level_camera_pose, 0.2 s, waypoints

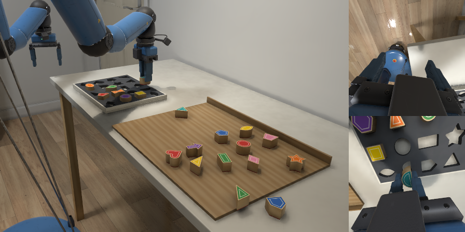R -102 392 1248, 0 100 -1, -58 1 82, 23. L -544 394 1436, 0 100 0, 97 0 23, 94. Base. Camera 462, 1 41 91, 100 -2 0
R474598562500600499442501582023 L364598609500600500597500523094 B500500500

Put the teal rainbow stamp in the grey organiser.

R474598562500600500443500582021
